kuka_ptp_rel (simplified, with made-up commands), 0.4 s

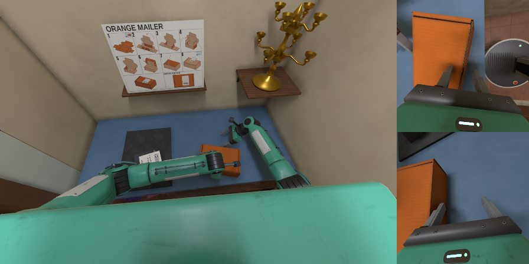R joints 20 18 -16 66 64 -78 -78, 591 -198 906, 2 66 -75, 98 -16 -11, 90. L joints 36 7 -86 94 26 -78 -18, 389 -135 945, 18 -21 -96, -95 22 -23, 50. Torso joints 923. Base. Head -5 56. Camera 127 -8 1702, 56 -5 -83, -8 -100 0

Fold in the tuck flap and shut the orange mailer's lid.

R: PTP_REL {A1 0.10, A2 -0.03, A3 -0.01, A4 -0.21, A5 0.02, A6 0.00, A7 -0.08}
L: PTP_REL {A1 0.03, A2 -0.87, A3 0.20, A4 -2.00, A5 1.58, A6 -0.66, A7 -0.62}
L: GRIP(50.3)
